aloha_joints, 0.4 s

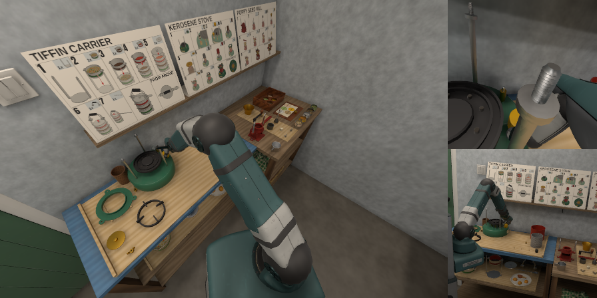R joints -32 45 93 -3 40, 620 392 103, 0 45 -89, 100 2 1, 17, tips 13 23 124, 15 67 125, 7 45 63. Torso joints 624. Base. Camera 17 162 773, 65 -10 -75, -15 -99 0
[-0.562, 0.784, 1.631, -0.058, 0.700, 0.18, 0.013, 0.023, 0.124, 0.015, 0.067, 0.125, 0.007, 0.045, 0.063, 0.624, 0.000, 0.000, 0.000]

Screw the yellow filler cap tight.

[-0.555, 0.781, 1.659, -0.105, 0.771, 0.17, 0.013, 0.022, 0.124, 0.016, 0.067, 0.125, 0.007, 0.045, 0.063, 0.624, 0.000, 0.000, 0.000]
